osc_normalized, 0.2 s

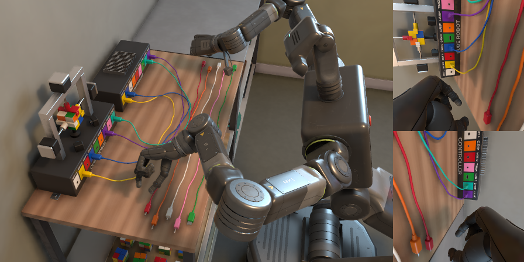R 561 -352 67, 21 -73 -65, 96 27 0, 12, tips 15 28 125, 15 66 125, 6 44 74, -10 40 66, -22 39 60. L 562 308 67, 20 74 -64, -97 24 -1, 12, tips 15 -28 124, 15 -66 126, 6 -43 74, -10 -41 66, -22 -39 59. Base. Camera 275 922 930, 16 -69 -70, -97 -23 0

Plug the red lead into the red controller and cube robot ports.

[-0.033, -0.021, -0.064, -0.005, 0.005, -0.222, 0.76, 0.000, 0.000, 0.000, 0.000, 0.000, 0.000, 0.000, 0.000, 0.000, 0.000, 0.000, 0.000, 0.000, 0.000, 0.000, -0.035, 0.072, -0.067, 0.005, 0.002, 0.213, 0.77, 0.000, 0.000, 0.000, 0.000, 0.000, 0.000, 0.000, 0.000, 0.000, 0.000, 0.000, 0.000, 0.000, 0.000, 0.000, 0.000, 0.000, 0.000]
